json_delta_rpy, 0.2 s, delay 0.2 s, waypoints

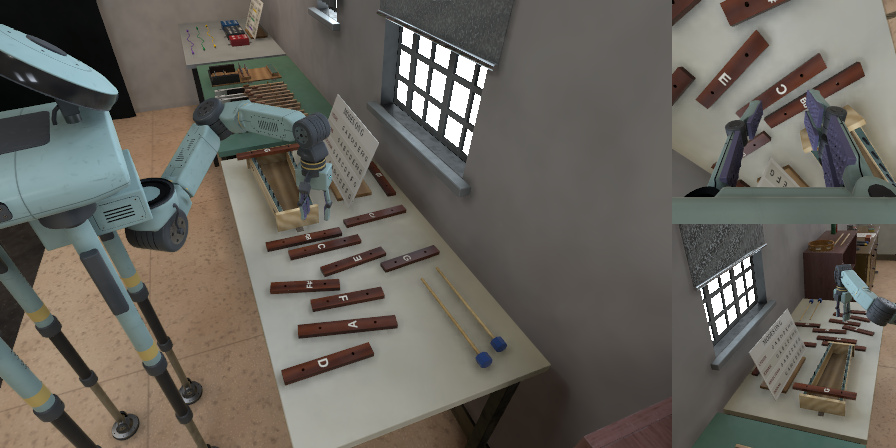R 619 -90 155, 0 0 -100, -69 72 0, 50. Base. Camera 243 -872 819, 38 68 -63, 87 -50 -1

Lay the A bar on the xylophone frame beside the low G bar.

{"arm": {"position": {"x": -10.0, "y": -35.7, "z": -0.1}, "rotation": {"roll": -0.2, "pitch": 0.0, "yaw": -9.8}}, "base": {"forward": -0.4, "left": -0.3, "turn_left": 0.0}}
